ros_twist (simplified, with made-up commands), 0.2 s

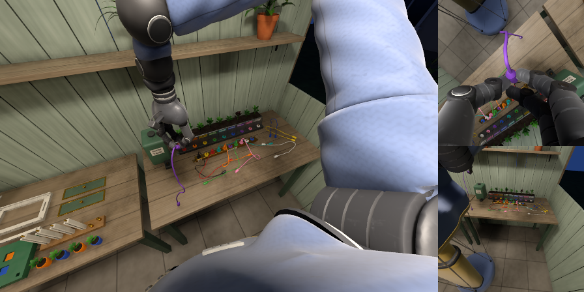R 517 -43 1347, 0 0 -100, 71 70 0, 0, tips 0 -12 176, 15 16 179, -15 2 174. Base. Camera 132 -33 1736, 61 -26 -75, -40 -92 0

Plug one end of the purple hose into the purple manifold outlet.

twist: {linear: {x: -0.004, y: -0.005, z: 0.002}, angular: {x: 0.00, y: 0.00, z: 0.00}}
gripper: {position: 0.000}
thumb: {thumb_x: 0.000, thumb_y: 0.000, thumb_z: 0.000}
index: {index_x: 0.000, index_y: 0.000, index_z: 0.000}
middle: {middle_x: 0.000, middle_y: 0.000, middle_z: 0.000}
cmd_vel: {linear: {x: 0.147, y: 0.134}, angular: {z: 0.00}}
